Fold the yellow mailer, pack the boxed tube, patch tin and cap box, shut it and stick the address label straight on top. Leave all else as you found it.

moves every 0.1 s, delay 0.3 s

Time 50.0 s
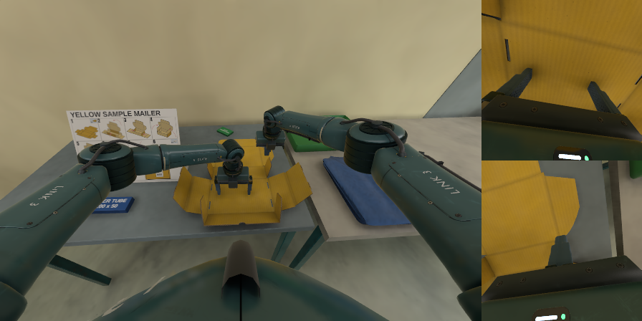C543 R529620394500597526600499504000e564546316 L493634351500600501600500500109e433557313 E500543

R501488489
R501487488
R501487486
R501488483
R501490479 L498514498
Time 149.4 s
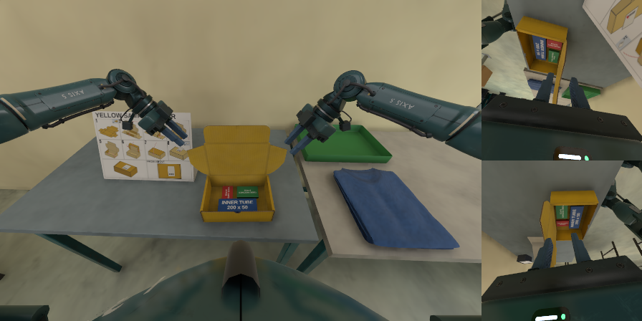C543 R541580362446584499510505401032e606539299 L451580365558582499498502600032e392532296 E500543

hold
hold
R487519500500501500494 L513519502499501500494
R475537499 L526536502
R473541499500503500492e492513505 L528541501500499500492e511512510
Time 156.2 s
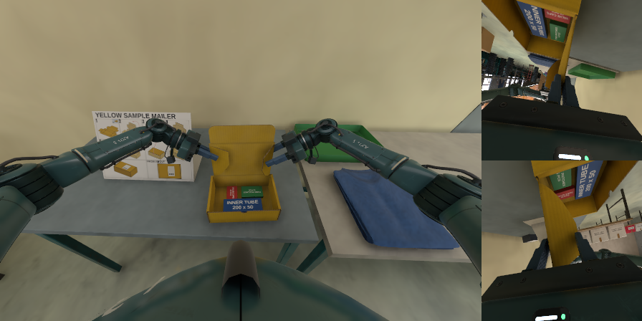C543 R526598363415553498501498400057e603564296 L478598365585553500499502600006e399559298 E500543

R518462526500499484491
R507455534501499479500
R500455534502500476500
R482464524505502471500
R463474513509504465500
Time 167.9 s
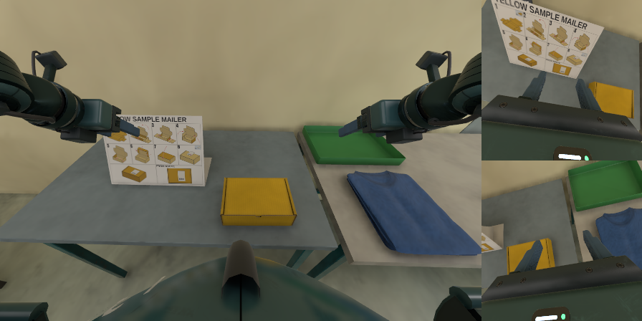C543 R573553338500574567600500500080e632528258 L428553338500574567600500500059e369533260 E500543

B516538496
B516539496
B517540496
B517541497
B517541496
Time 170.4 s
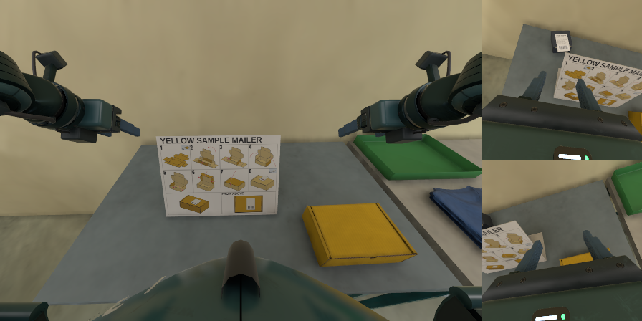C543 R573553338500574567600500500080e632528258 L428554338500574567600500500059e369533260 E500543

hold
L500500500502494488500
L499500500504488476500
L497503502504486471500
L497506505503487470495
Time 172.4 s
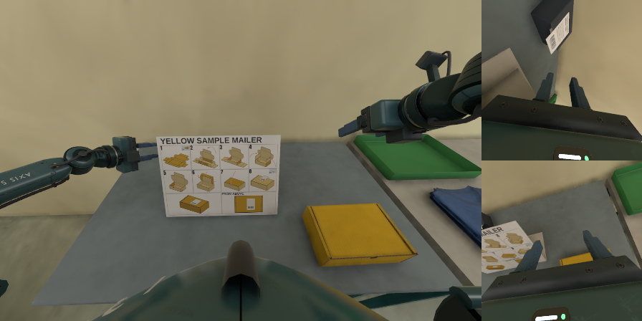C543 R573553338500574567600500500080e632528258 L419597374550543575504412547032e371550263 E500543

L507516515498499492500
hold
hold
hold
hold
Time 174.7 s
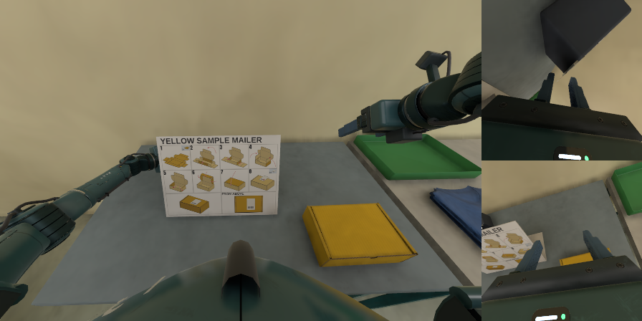C543 R573553338500574567600500500080e632528258 L431622399560534573481418554029e400577289 E500543

L500499500500500500495
hold
L499500500500500500495
hold
L500500500500500500495
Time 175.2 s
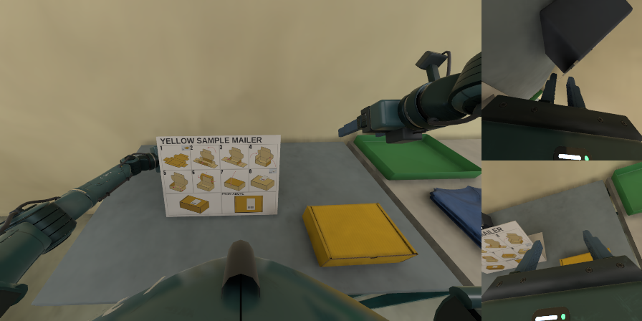C543 R573553338500574567600500500080e632528258 L431622399559534573481418554020e400577289 E500543

hold
L500500501500500500497
hold
hold
L500503501499499500497
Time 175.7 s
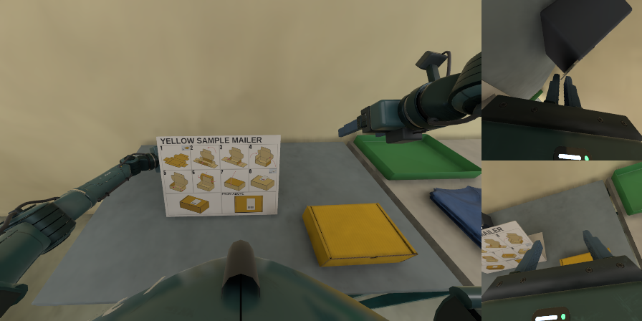C543 R573553338500574567600500500080e632528259 L431622399560534572482418554009e400577289 E500543

hold
hold
L500507501
hold
L500507501498500500505
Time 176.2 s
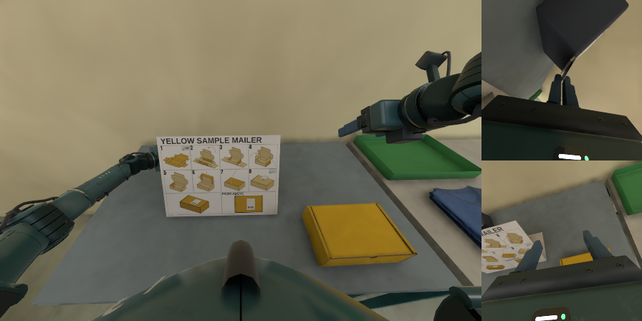C543 R573553338500574567600500500080e632528259 L430620399560534573481417553005e399577289 E500543

hold
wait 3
L500497501
L499486501
L498478501499500500505
L496472498500500500505
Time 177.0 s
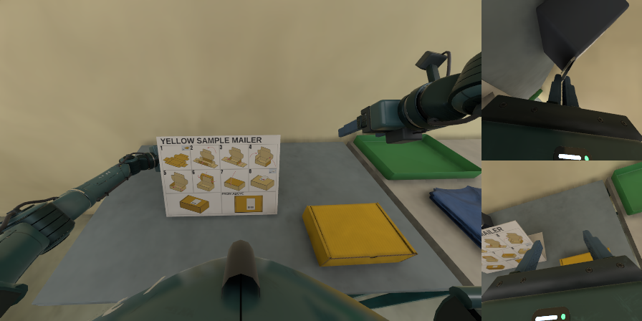C543 R573553338500574567600500500080e632528259 L430619399560534573481418553004e399576289 E500543

L488463497500500500490
L481455497
L477452497
L479454497
L487471498
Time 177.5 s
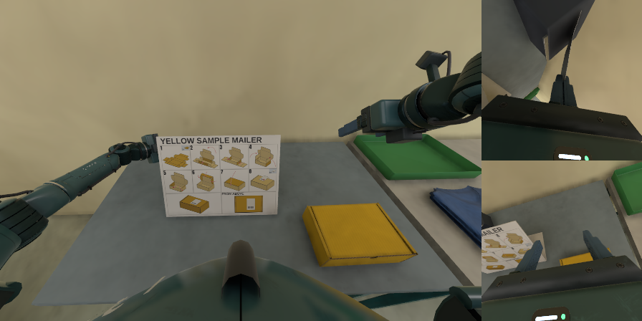C543 R573553338500574567600500500080e632528258 L427605399559534573481418554000e392570286 E500543

hold
hold
L500500500
hold
hold
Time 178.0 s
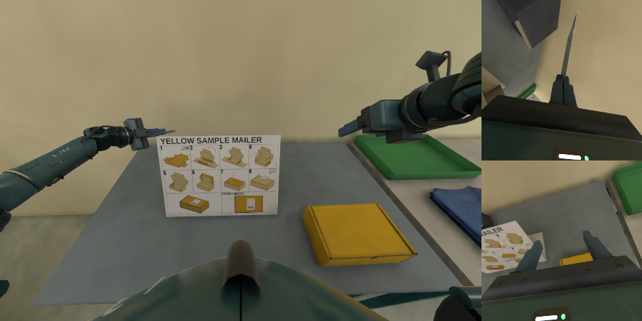C543 R573553338500574567600500500080e632528258 L420590397559534573481418554000e385561284 E500543

L498493491504502513500
L496485480509503526500
L493474467510504531500
L493469457508505530500
L493465453507506528500
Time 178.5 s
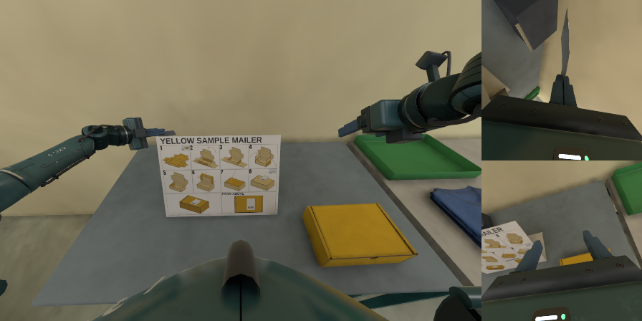C543 R573553338500574567600500500080e632528258 L419587393554540574497413549000e380556279 E500543

L495466452506506526500
L496467451505506526500
L499467450504507526500
L502467450503509528500
L505469452502510529500
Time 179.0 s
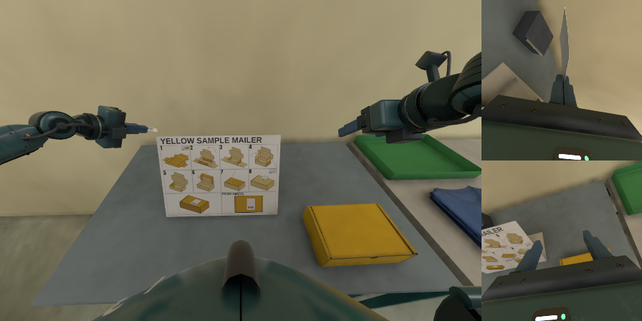C543 R573553338500574567600500500080e632528258 L417572372540552575540416536000e370542263 E500543

L509473456501511531500
L512478460500512532500
L515485469499512532500
L517491477497513531500
L517497486496514531500e507491531
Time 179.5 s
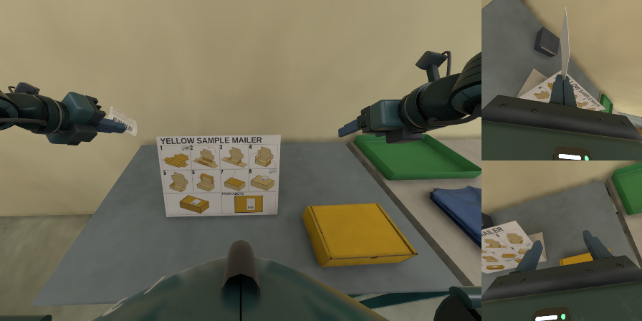C543 R573553338500574567600500500080e632528259 L420556347522564573582447522000e366536247 E500543

L515500492495514529500
L509500496496509518500
L504500499498503507500
L500500500
hold
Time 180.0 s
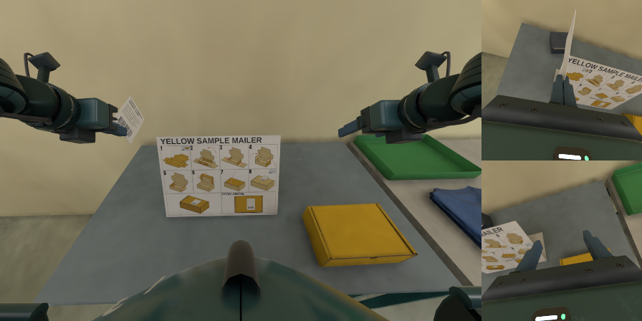C543 R573554338500574567600500500080e632528258 L428554338501574567600498501000e368533258 E500543

hold
hold
hold
L500501500
hold
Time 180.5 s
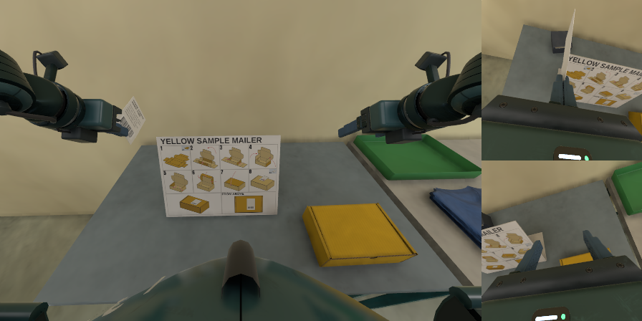C543 R573554338500574567600500500080e632528258 L428554338500574567600500500000e369533261 E500543

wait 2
B499499501
B496495504
B491490509
B486485514
B482480518
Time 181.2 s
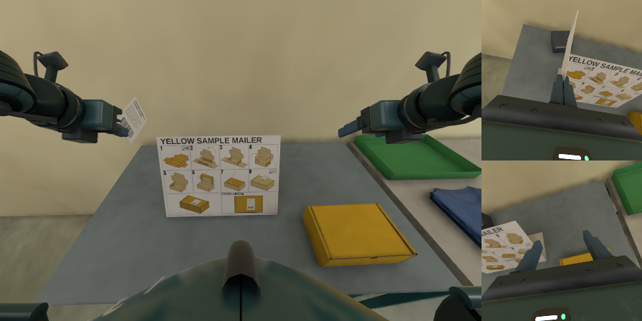C543 R573554338500574567600500500080e632528258 L428554338500574567600500500000e369533260 E500543

B478475522
B475470526
B472467529
B470465531
B468463533
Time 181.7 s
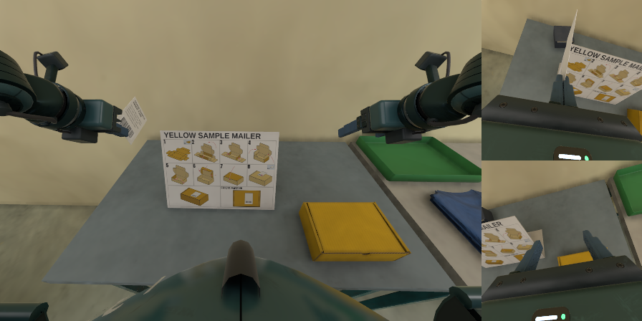C543 R573554338500574567600500500080e632528258 L428554338500575567600500500000e369533260 E500543

B467461534
B466461534
B466461534
B467462534
B469463533
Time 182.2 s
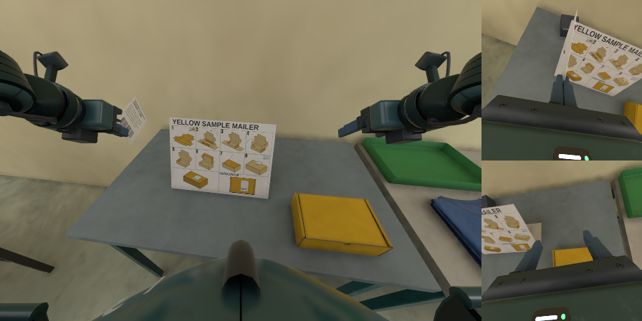C543 R573554338500574567600500500080e634528258 L428554338500574567600500500000e371533257 E500543

B471466530
B474469527
B477474524
B481478520
B484483516
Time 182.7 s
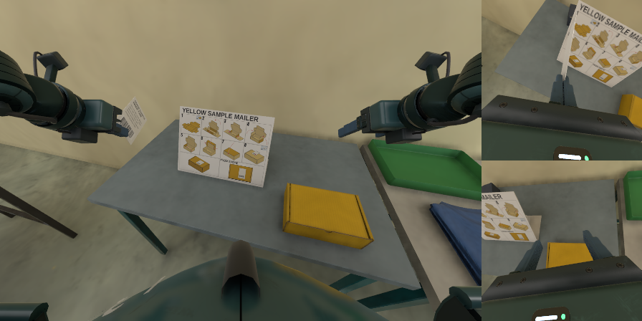C543 R573554338500574567600500500080e632528259 L428554338500574567600500500000e369533261 E500543

B489487511
B493493506
hold
hold
hold
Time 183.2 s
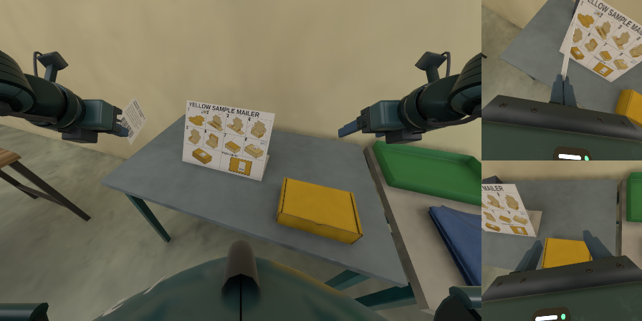C543 R573554338500574567600500500080e632528259 L428554338500574567600500500000e369533261 E500543

hold
hold
hold
hold
R501515501487498499497 L514505499498498486500
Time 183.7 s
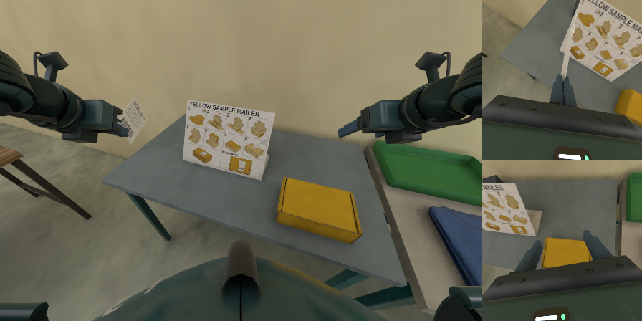C543 R573554338500574567600500500080e632528258 L428554338500574567600500500000e369533260 E500543

R503530502475496498483 L531510498496497474500
R504544505472496497500 L545514497494496471500
R504552505475496498480 L554517496494497474500
R505557505477496499500 L559518495494497478500
R505556506478496499486e488505527 L560518496494498481500e515504533
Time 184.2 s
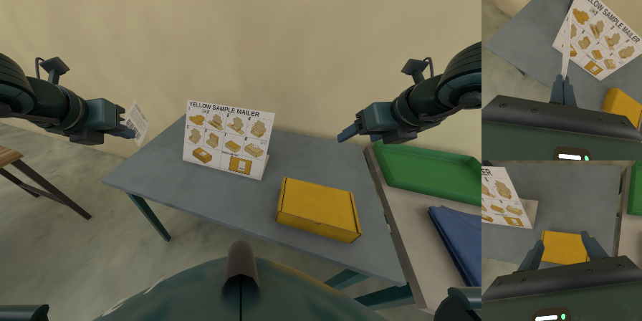C543 R573560339500585553600499503068e630527263 L434556338512575565598482503000e369534260 E500543

R504556506477496499500e484505531 L560518496494498483500
R503552506478496499500 L559518496494498485500
R501533503486497500500 L560518495494499486500
R501512501495499500500 L560518495494499486500
L559517494493499486500
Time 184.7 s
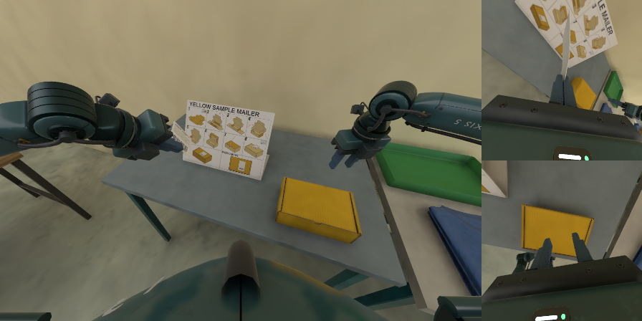C543 R576588342500599513599499511040e624529278 L463565336538572558584447512000e375536275 E500543

L559517495493499487500
R499499500 L559518496493499487500
L559518496493499487500e543523527
L559518495492499488500
L559517495492499488500
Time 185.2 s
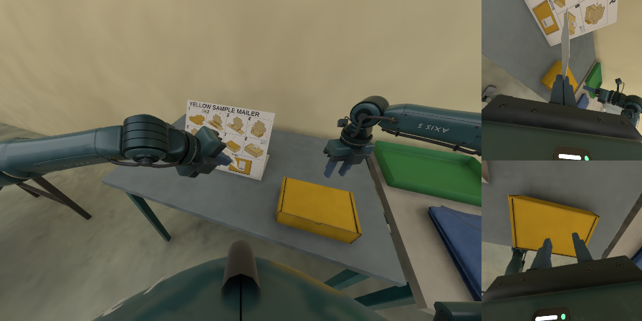C543 R576597342500600500599500513040e621531283 L498575333555567549567429522000e396548299 E500543

L559518495492499488500
L559518496491500487500
L558518496490500487500
L558518496489500487500
L559518496488500486500
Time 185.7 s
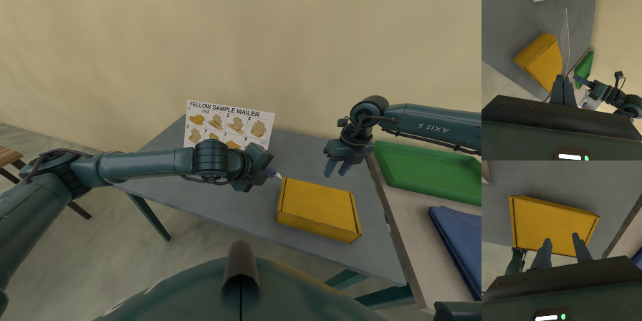C543 R576597342500600500599500513040e621531283 L529584330569560540549420535000e420563308 E500543

L559518496486501485500
L557519496483501483500
L552518496482502483500
L532511498488501488500
L511504501
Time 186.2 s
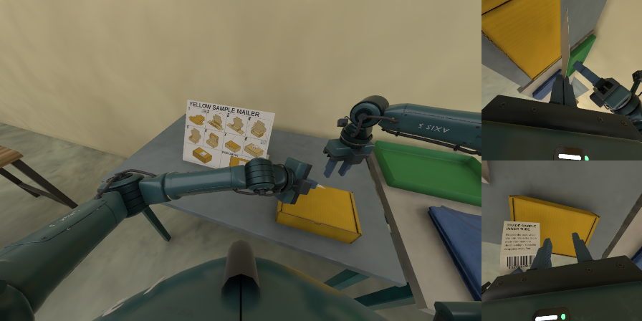C543 R576597342500600500599500513040e621531283 L557593328582550528532420551000e439575306 E500543

R500500500
hold
hold
hold
hold
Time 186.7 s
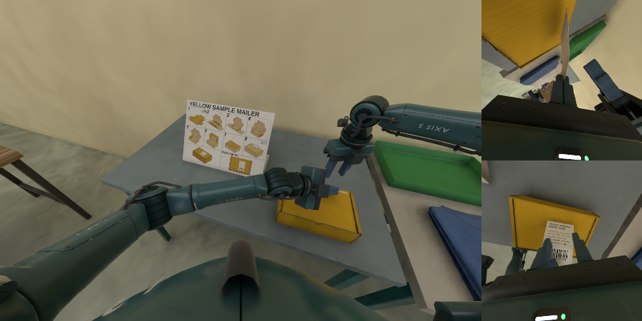C543 R576597342500600500599500513040e621531283 L571597327590540519520426564000e449580303 E500543

L501509501500501500500e500498502
L501519501e501500500
L500523498
R500503500 L498522493
R499520499 L497522491
